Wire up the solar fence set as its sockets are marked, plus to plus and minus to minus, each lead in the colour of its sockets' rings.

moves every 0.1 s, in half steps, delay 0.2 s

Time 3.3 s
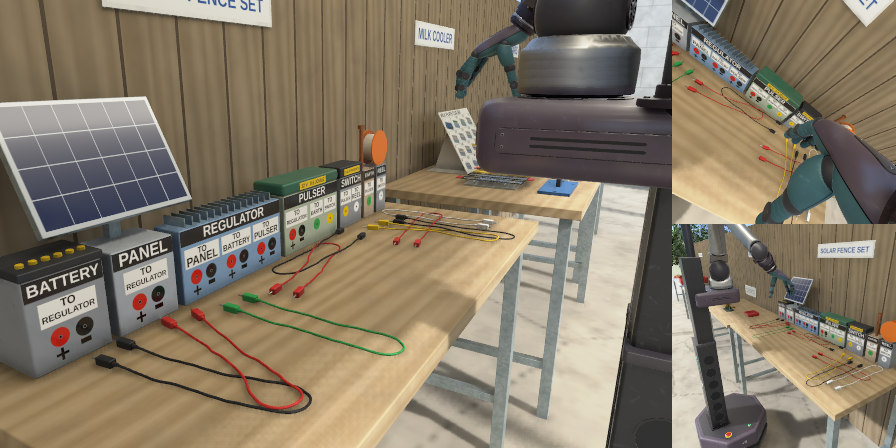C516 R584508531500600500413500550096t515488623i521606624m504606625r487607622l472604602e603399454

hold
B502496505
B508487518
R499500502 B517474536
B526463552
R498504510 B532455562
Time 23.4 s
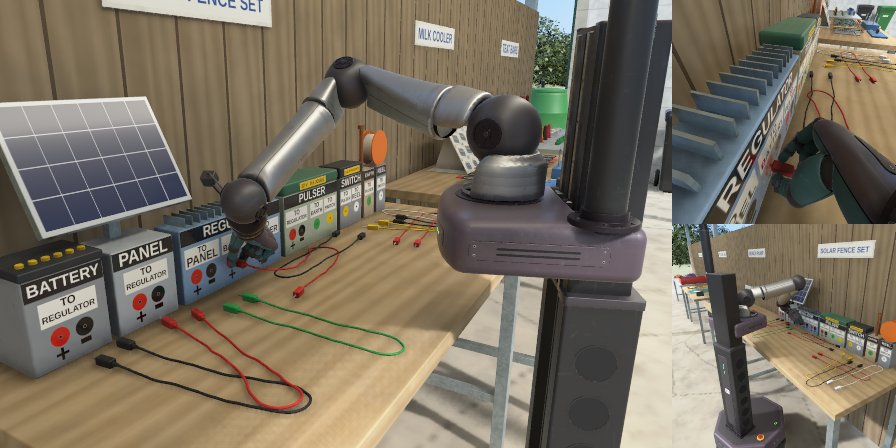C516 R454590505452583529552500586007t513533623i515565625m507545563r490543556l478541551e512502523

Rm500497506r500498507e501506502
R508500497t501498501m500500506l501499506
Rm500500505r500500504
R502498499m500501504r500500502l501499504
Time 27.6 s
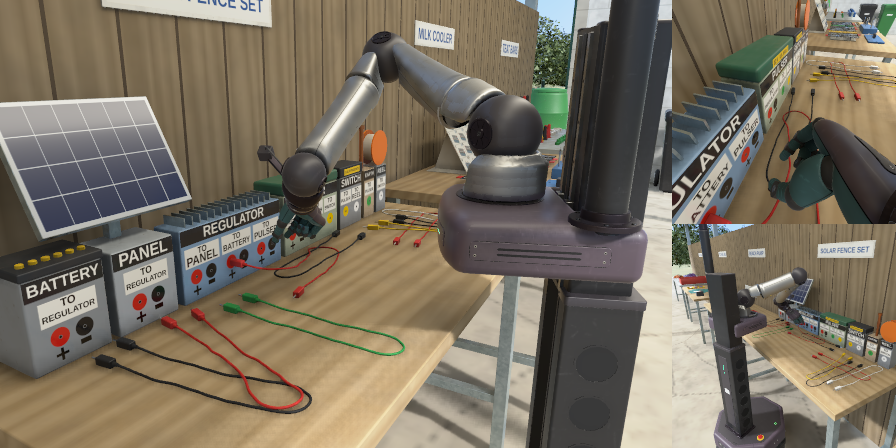C516 R477580514449581529550501587015t515526624i515568625m506543574r490541566l479539559e531490533

R585492601e627456519
R587492600e627456509
R587490600e627456499
R585492598e624460489
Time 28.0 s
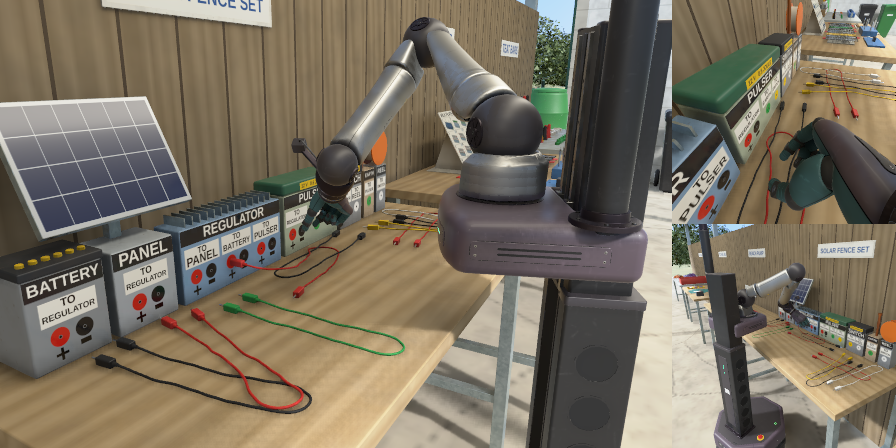C516 R493579534449581529550501587015t515526624i515568625m507543574r490541566l479539559e552482539

R576492590e610464484
R566494577e592472481
R550494557e566478483
R535496538e543486486
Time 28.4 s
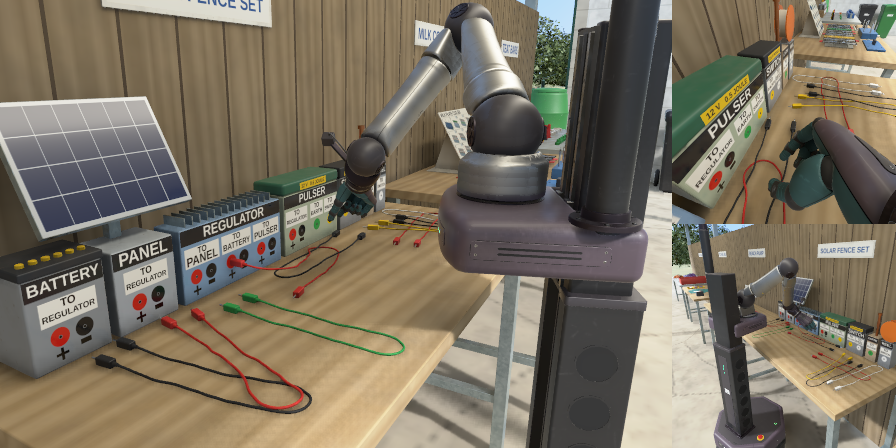C516 R506578550449581528550501587015t515526624i515568625m507543574r490541566l479539559e573476538

R519496521e522492493
hold
hold
hold
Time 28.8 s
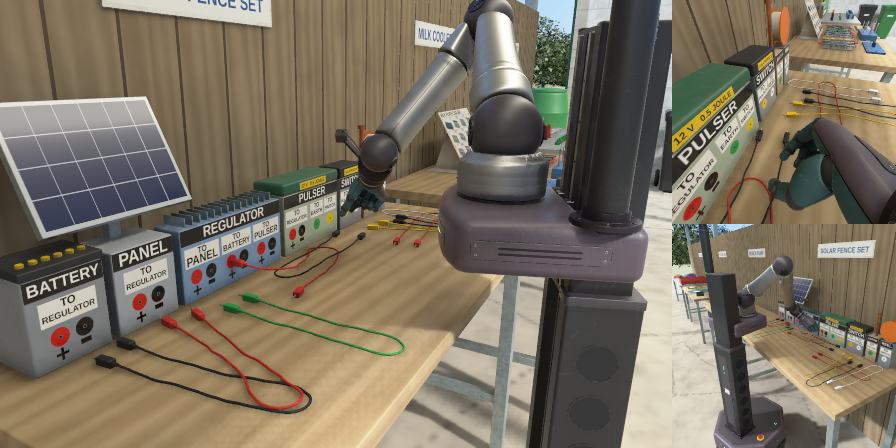C516 R512577557449581528550501587015t515526624i515568625m507543574r490541566l479539559e583472535

B499500500
B492495500
B479487500
B466478499
B458473499
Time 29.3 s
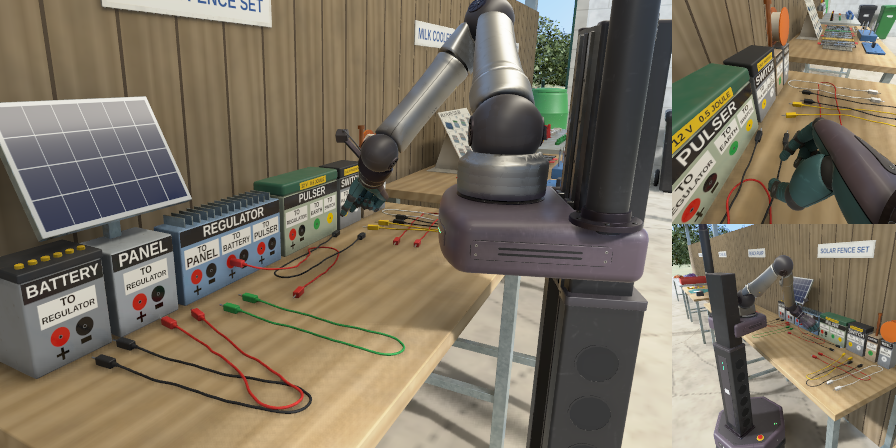C516 R513577557450581529550500587015t515526624i515568625m507543574r490541566l479539559e584472536

B459473499
B467478500
B480487500
hold
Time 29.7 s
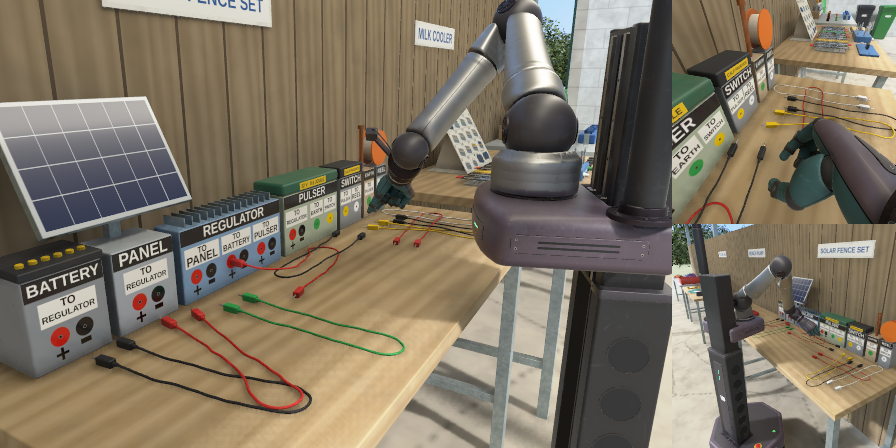C516 R531577565449581529550501586015t515526624i515568625m507543574r490541566l479539559e602472543

hold
hold
hold
hold
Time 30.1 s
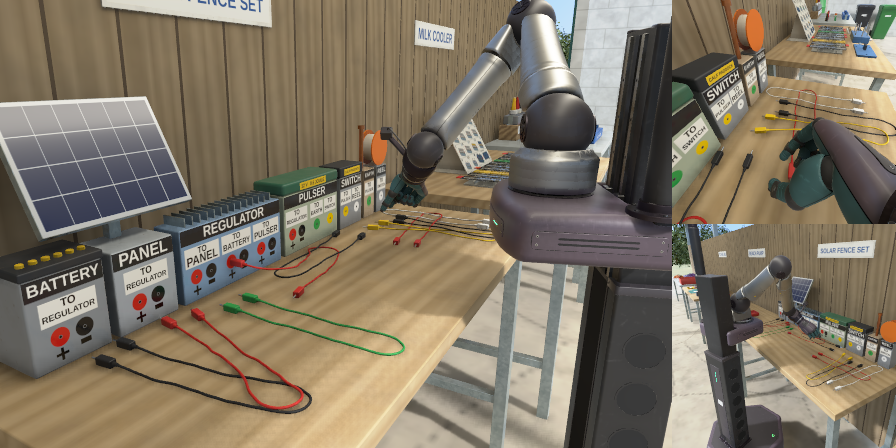C516 R536577567449581529550501586015t515526624i515568625m507543574r490541566l479539559e607472545

hold
hold
hold
R492506503500504500500
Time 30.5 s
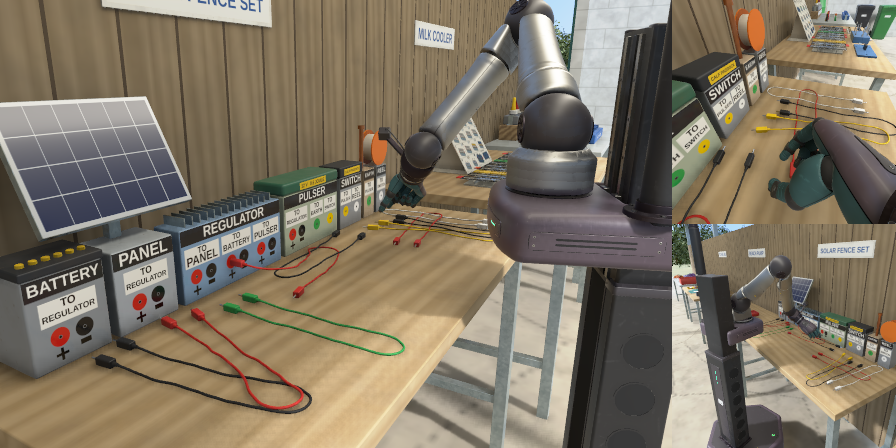C516 R536577567450581529550501586015t515526624i515568625m507543574r490541566l479539559e607472545

R485512507500510500500
R479516509500522500500
R481516508500532500500
R479514506500540500500
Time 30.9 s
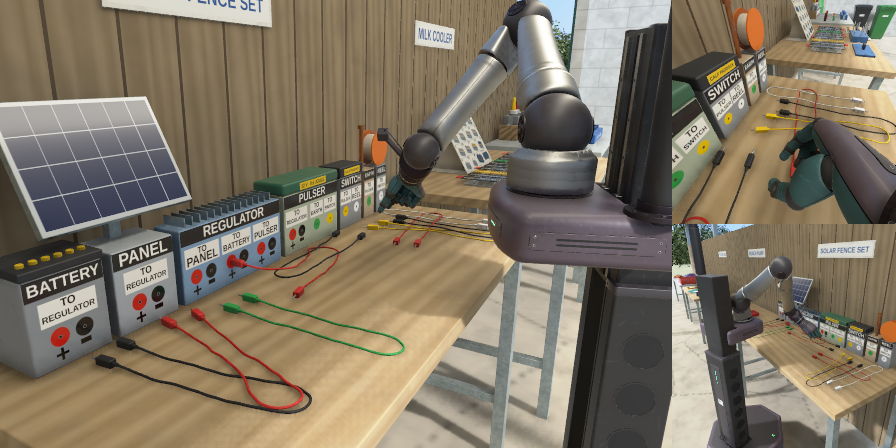C516 R535578568450581530552501585015t515526624i515568625m507543574r490541566l479539559e605474546

R481514505500544500500
R479514506500544500500e437544520
R479514506500544500500e441546519
R481514508499544498500e443546515
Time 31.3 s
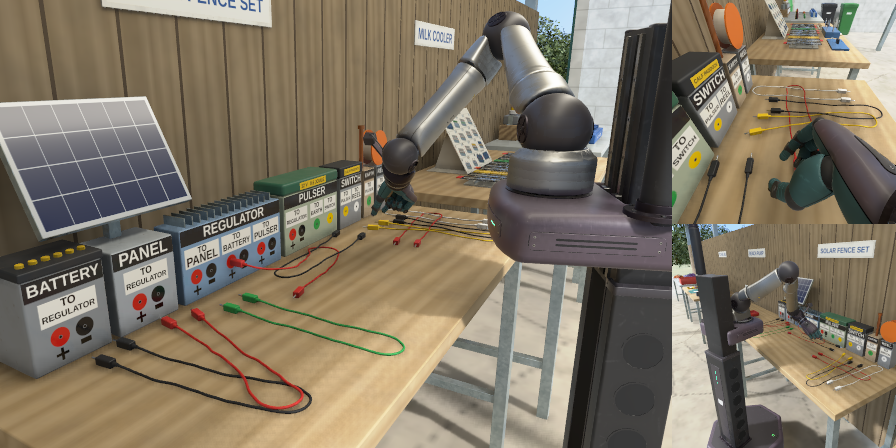C516 R532581570457581539569501573015t515526624i515568625m507543574r490541566l479539559e595479550

R479514506499544498500e442544510
R479514506499544498500e445542508
R479514506502544499500e447544507
R481514508502544499500
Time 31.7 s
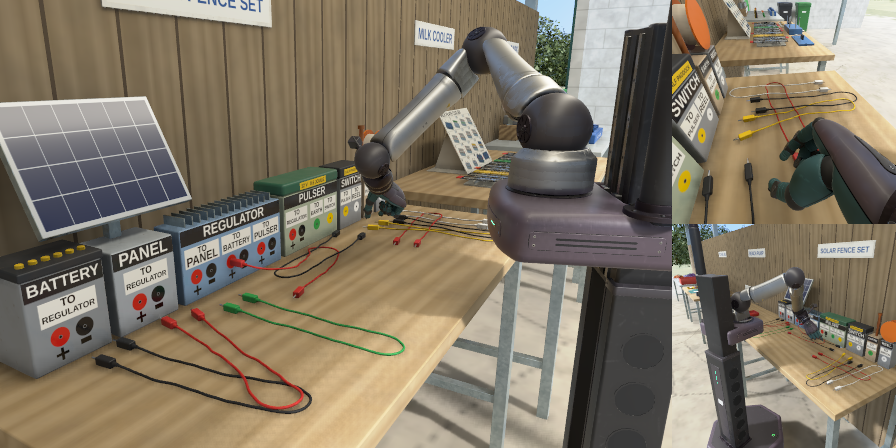C516 R529583572469582549585501552015t515526624i515568625m507543574r490541566l479539559e585487553

R481514508500544500500
R481514508500544500500
R481514508500544500500e445528492
R482514507500540500500e446514487
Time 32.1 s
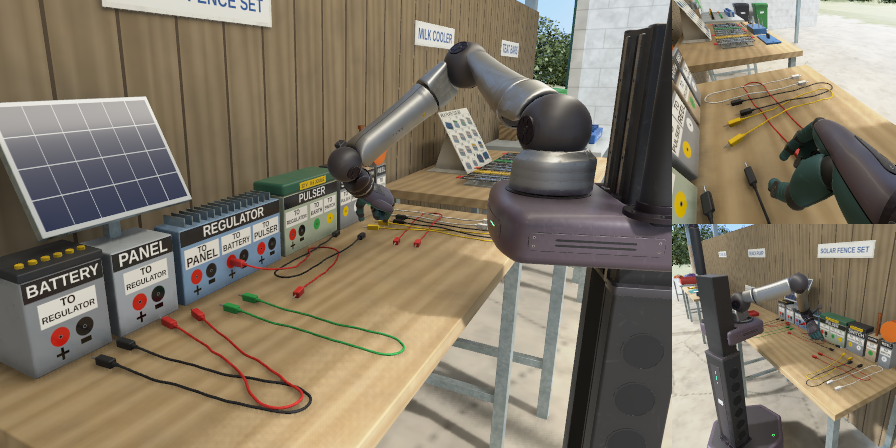C516 R526586573484582555596500528015t515526624i515568625m507543574r490541566l479539559e576494553

R485510507500534500500
R487508506500524500500
R491508505500514500500
R494506502
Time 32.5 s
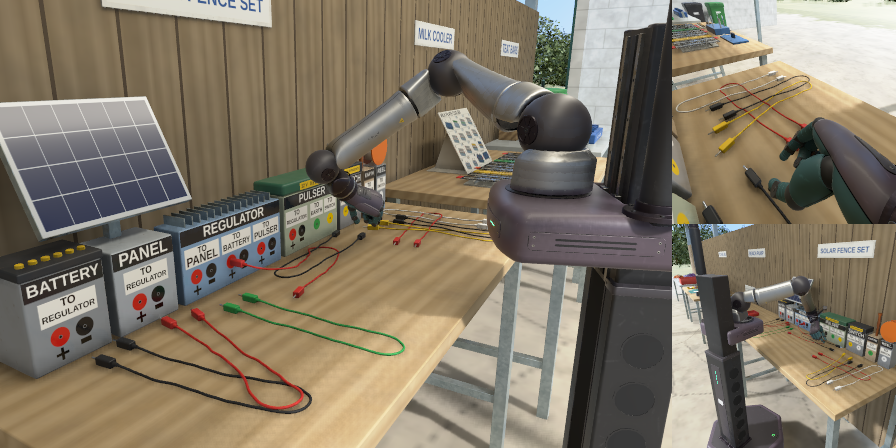C516 R523588575496582557600500507015t515526624i515568625m507543574r490541566l479539559e567498552

R498502501
hold
R502498499
hold
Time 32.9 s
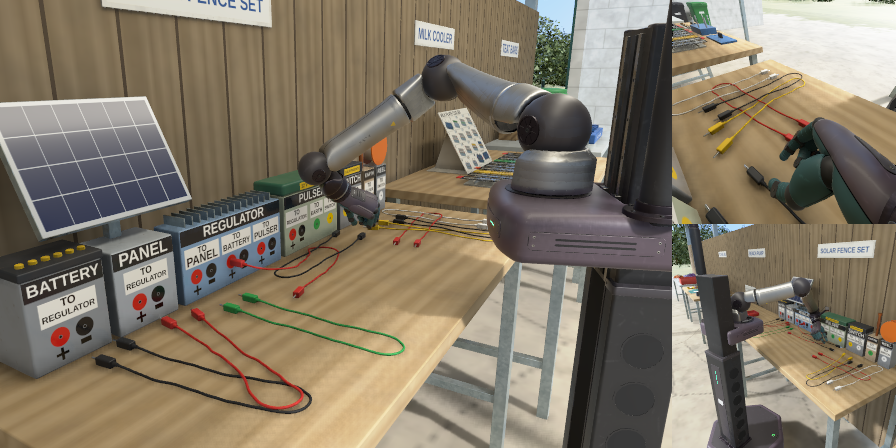C516 R522590576501582557600500498015t515526624i515568625m507543574r490541566l479539559e565500551

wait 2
R499502506506502501500
R498506514512506498500
R496512527519510498500
R493516533524512498500e459522487
R492524535529514498500e447522478
R494532531529514498500e447530478
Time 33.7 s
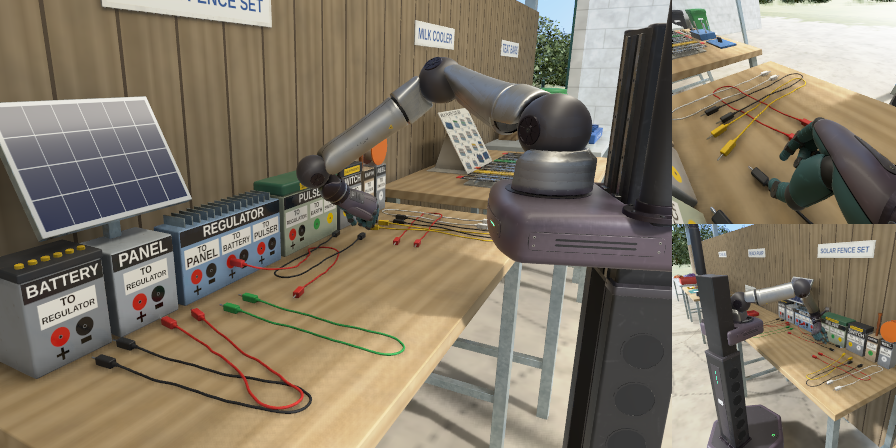C516 R521590577503580560600500496015t515526624i515568625m507543574r490541566l479539559e563502551

R496538524522510498500
R500542516513506500500
R501534507
R501524502
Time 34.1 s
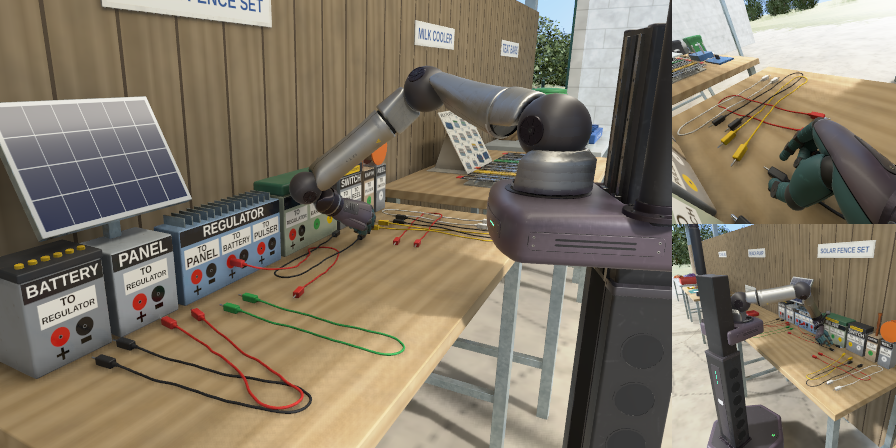C516 R520595584510568572599499487015t515526624i515568625m507543574r490541566l479539559e554507548

hold
hold
hold
hold
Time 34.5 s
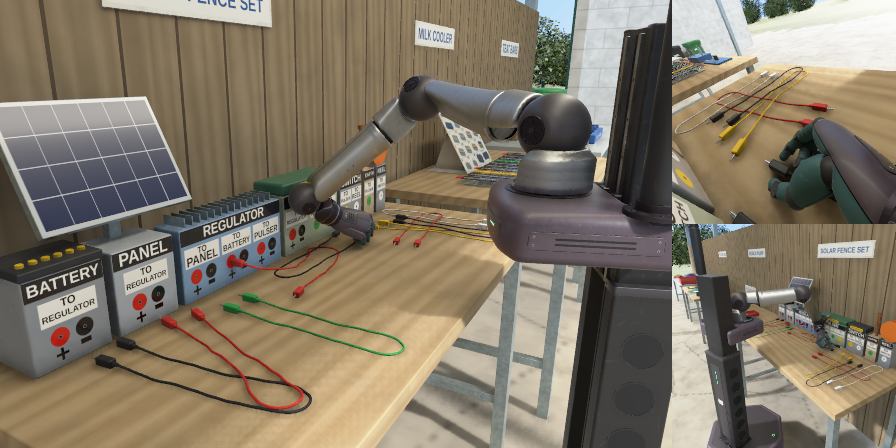C516 R520600586510567574599500486015t515526624i515568625m507543574r490541566l479539559e552511547

R505500496t500505500i500496500
R508498497
R508498497t499505500i500496500
Rt499504500i500496500
Rt500504500i501496500
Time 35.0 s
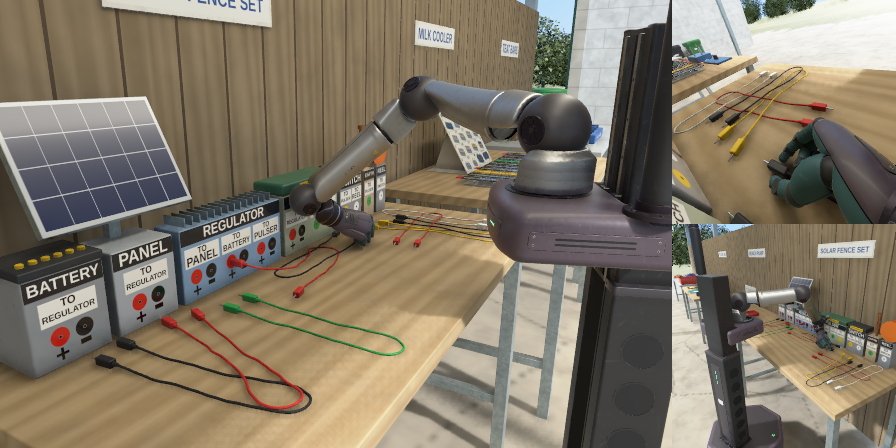C516 R520601585510567574599500486009t515530624i515565625m507544574r490541566l479539559e553511548

Rt500504500i500496500
Rt500505500i500495500
Rt500504499i500496499m500500499
R502486496t501511496i502489496m500500497r500500498l500500498
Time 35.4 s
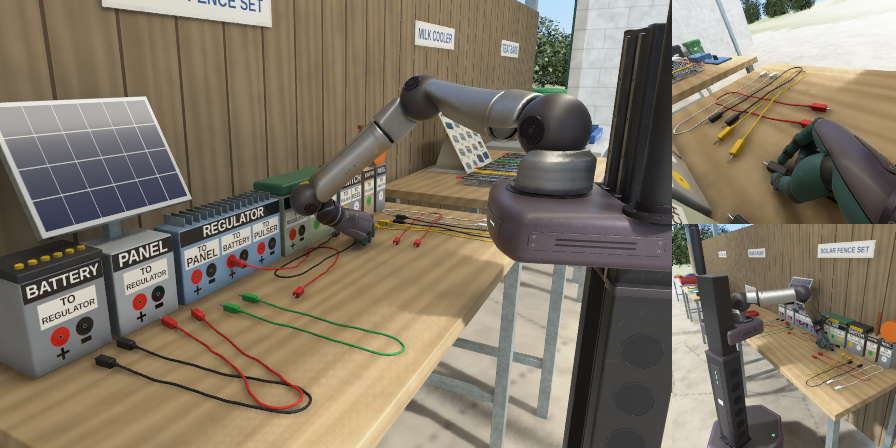C516 R521601585510567574599500486004t515534625i515561626m507544574r490541566l479539559e553511548

R501470494t502518492i503482492r500500497
R500442484t502519493i503482493m500500497l501500497
R502422470500498500500t502519493i503482493m500500497r500500497e504432489
R502412442499488498500t503519493m500500497r500500497l501501498e503406478
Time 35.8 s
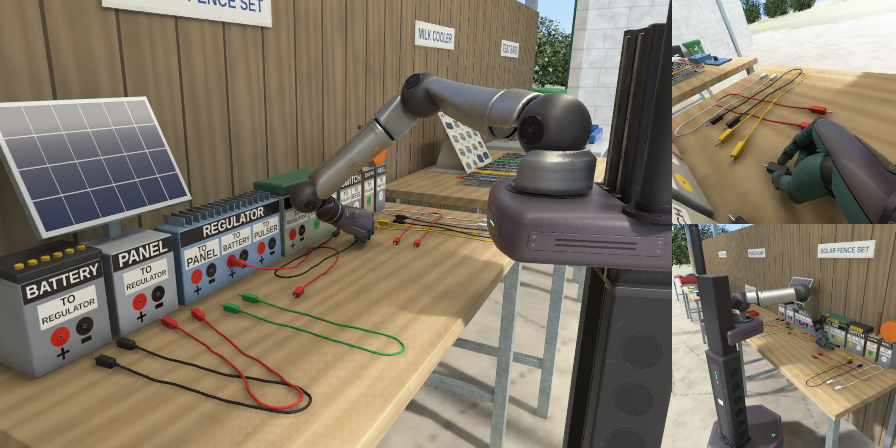C516 R521598585510567574599500486001t515535624i516559625m507544572r490541564l479539558e553509548

R504414415498476497500m500500497r500500497l500500498
R504428389495466497500m500500497r500500497l500500498
R504444377495460497500
R503458369493458495500m500500497r500501497l500501498e485422453
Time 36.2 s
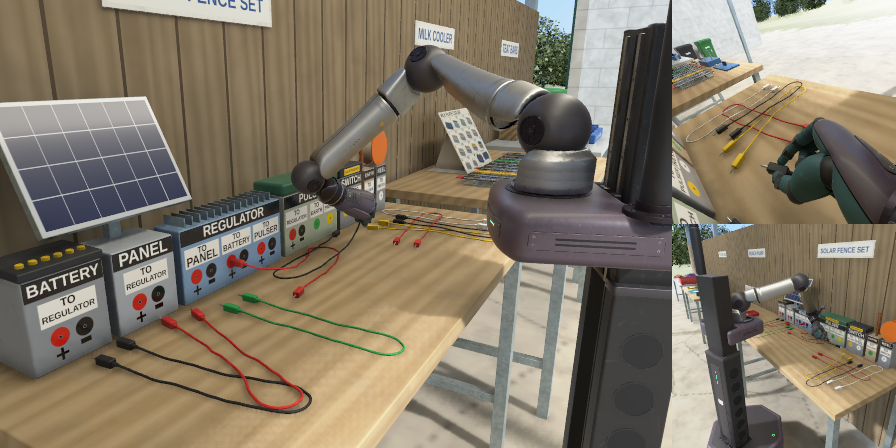C516 R520584575504567574600499495001t514536624i516559625m507544568r490541560l479540555e554495545

R505464368493458495500e478430446
R504464367493458495500m500500497l500501498e476440447
R507464367493458495500m500501498r499501499e481454454
R505466368493458495500e479462458
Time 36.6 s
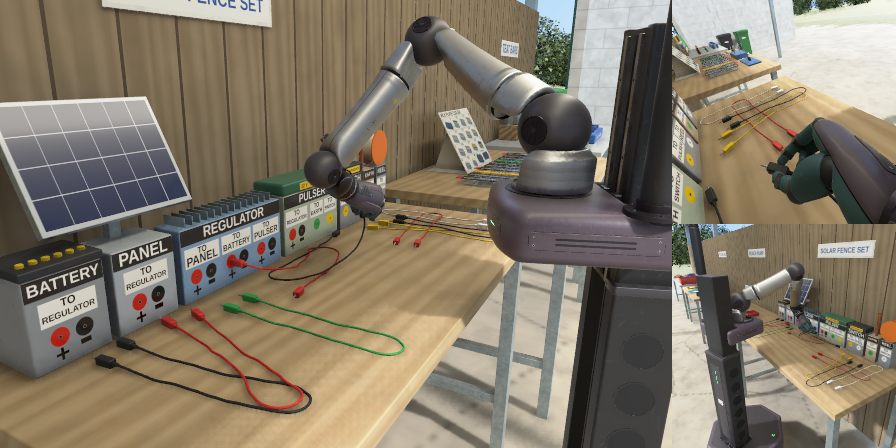C516 R520576552488570570598497520001t514536624i516559625m507544565r491541557l479541552e553482538

R503466369493458495500e474466452
R503466369493458495500m500500499r500501499l500501499e470450430
R503466369493456495500e470450424
R503464369493456495500e470458427
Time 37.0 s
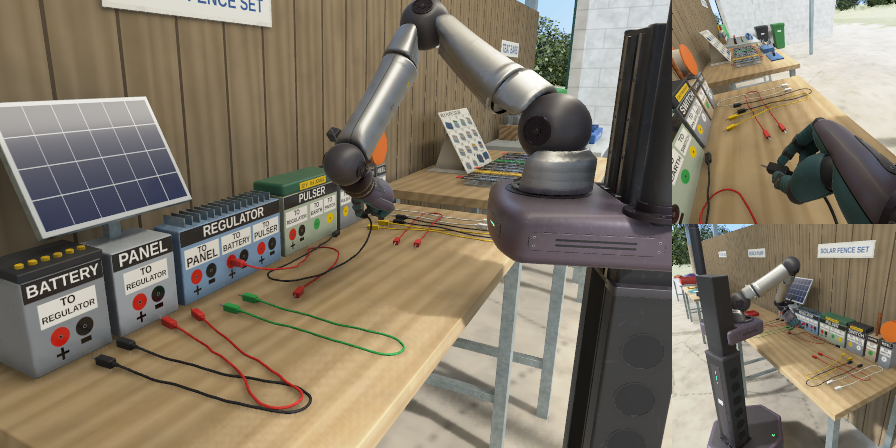C516 R520571530473573563590495544001t514536624i516559625m507545563r490542557l478541551e550474530

R503466369492456496500e471472438
R503466372492458496500e473476437
R503466372493458498500e478462418
R503466372495458497500e481462412
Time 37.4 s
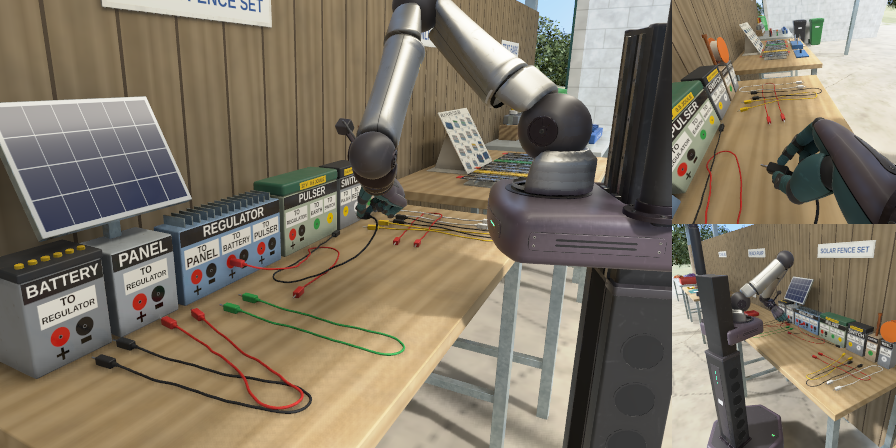C516 R520565506460576551575495566001t514536624i516559625m507545562r490543556l478542551e544467518

R502466371493456495500e484468418
R502466371493456495500e484482431
R502466374493456495500e491476425
R502466374492456496500e502468419
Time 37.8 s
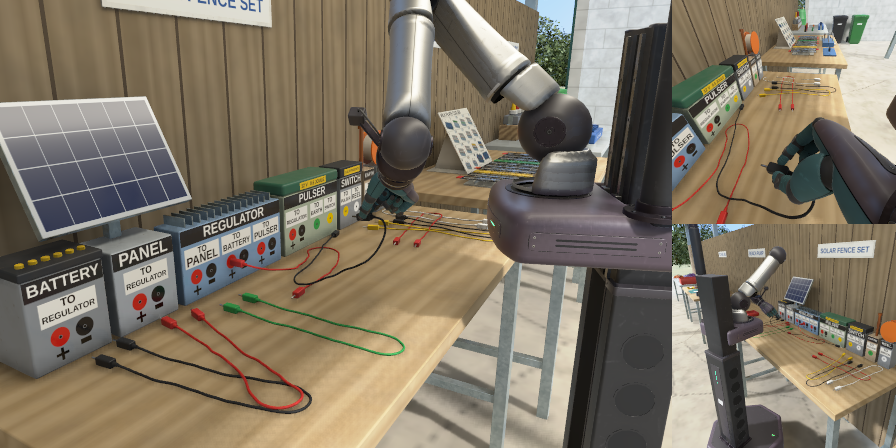C516 R519559484450579536556497583001t514536624i516559625m507545562r490543556l478542551e541461504

R502466374492458496500
R502466371495468497500
R501466369496478498500t504518494e495488410
R499466368e496492398
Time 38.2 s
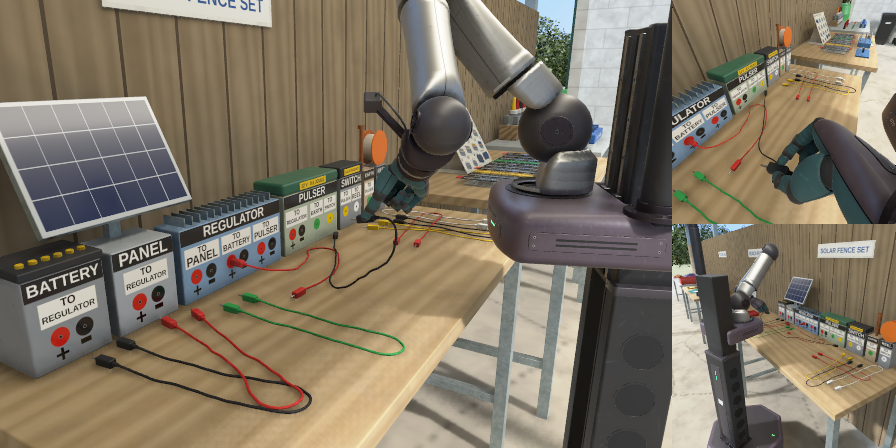C516 R519554461445581520533499594001t514536624i516559625m507545562r490543556l478542551e540456490

R502466371e507488393
R502470383e510494400
R501472399e517490409
R501478425e519492431
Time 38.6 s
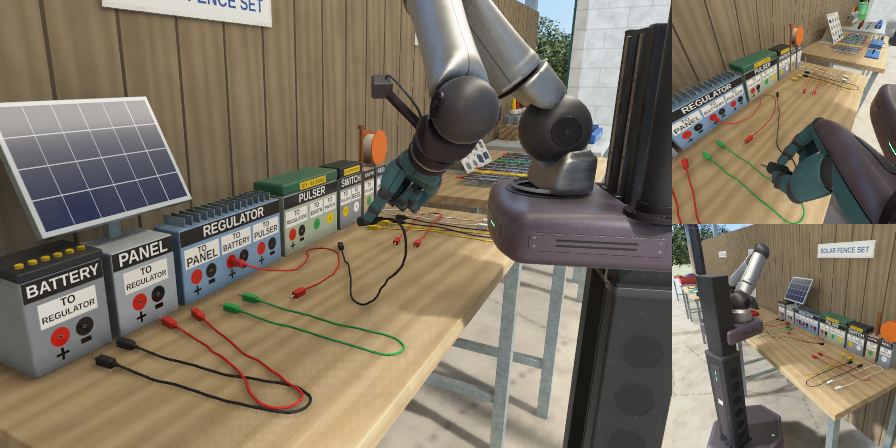C516 R519548438445582515527500596001t515536624i516559625m507545562r490543556l478542551e539455474

R501484450e515494452
R502492473e510498474
hold
hold
